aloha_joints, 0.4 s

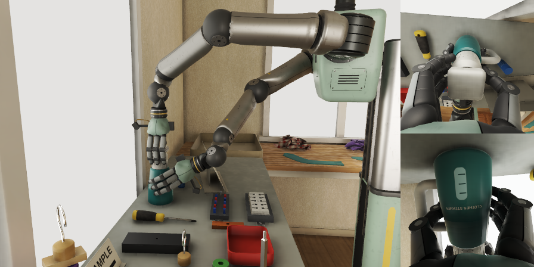R joints 63 -19 -125 46 -12 -55 39, 664 201 71, 88 13 -45, -15 99 0, 76, tips 0 -50 145, 23 47 146, 0 44 147, -23 42 147. L joints 98 16 -127 62 -62 22 -121, 659 197 164, 0 1 -100, 17 -99 -1, 55, tips 0 36 145, 23 -30 147, 0 -37 147, -23 -30 147. Torso joints 891. Base. Camera 225 1163 436, 28 -95 -17, -96 -28 0
[1.706, 0.279, -2.220, 1.078, -1.079, 0.388, -2.119, 0.43, 0.000, 0.036, 0.145, 0.023, -0.030, 0.147, 0.000, -0.037, 0.147, -0.023, -0.030, 0.147, 1.102, -0.339, -2.173, 0.799, -0.201, -0.958, 0.688, 0.60, 0.000, -0.050, 0.145, 0.023, 0.047, 0.146, 0.000, 0.044, 0.147, -0.023, 0.042, 0.147, 0.891, 0.000, 0.000, 0.000]

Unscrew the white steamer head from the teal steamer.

[1.706, 0.279, -2.220, 1.079, -1.079, 0.388, -2.119, 0.29, 0.000, -0.001, 0.131, 0.023, -0.011, 0.141, 0.000, -0.018, 0.143, -0.023, -0.011, 0.142, 1.101, -0.340, -2.174, 0.797, -0.202, -0.958, 0.688, 0.46, 0.000, -0.005, 0.134, 0.023, 0.016, 0.142, 0.000, 0.015, 0.142, -0.023, 0.017, 0.142, 0.891, 0.000, 0.000, 0.000]
